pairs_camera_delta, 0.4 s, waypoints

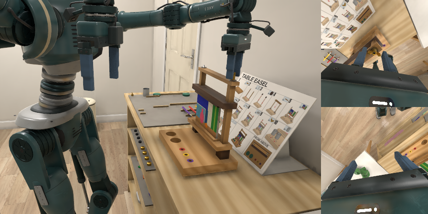R -130 -64 565, -4 94 33, 25 -31 92, 110. L 228 -104 789, -2 94 33, -62 25 -75, 44. Base. Camera 483, 4 -94 -33

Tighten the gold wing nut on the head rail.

L: position x=+0 y=+0 z=+0 grip=-22 | base forward=+0 left=+0 turn_left=+0.0
